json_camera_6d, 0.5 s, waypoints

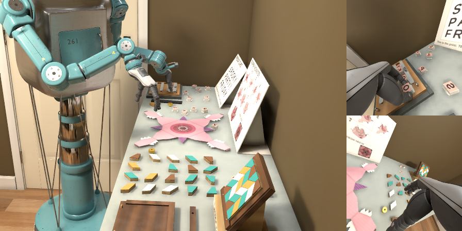R -100 -48 1521, -3 92 38, 70 29 -65, 96, tips 15 -12 123, 21 106 124, 4 106 125. L -12 -150 2146, 24 90 36, -4 38 -92, 9, tips 15 -31 124, 16 -64 125, 6 -44 63. Base. Camera 733, 3 -92 -38
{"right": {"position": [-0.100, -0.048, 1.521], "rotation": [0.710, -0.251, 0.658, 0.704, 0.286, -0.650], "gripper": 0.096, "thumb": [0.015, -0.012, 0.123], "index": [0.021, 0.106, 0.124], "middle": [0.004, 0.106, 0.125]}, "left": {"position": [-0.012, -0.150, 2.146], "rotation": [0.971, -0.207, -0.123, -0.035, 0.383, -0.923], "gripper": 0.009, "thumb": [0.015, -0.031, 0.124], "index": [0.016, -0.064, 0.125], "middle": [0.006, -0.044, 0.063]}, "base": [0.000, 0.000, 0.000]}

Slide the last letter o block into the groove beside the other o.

{"right": {"position": [-0.100, -0.048, 1.521], "rotation": [0.710, -0.251, 0.659, 0.704, 0.286, -0.650], "gripper": 0.096, "thumb": [0.015, -0.012, 0.123], "index": [0.021, 0.106, 0.124], "middle": [0.004, 0.106, 0.125]}, "left": {"position": [-0.011, -0.140, 2.151], "rotation": [0.973, -0.203, -0.113, -0.026, 0.387, -0.922], "gripper": 0.000, "thumb": [0.017, -0.045, 0.120], "index": [0.018, -0.051, 0.121], "middle": [0.006, -0.044, 0.062]}, "base": [0.000, 0.000, 0.000]}
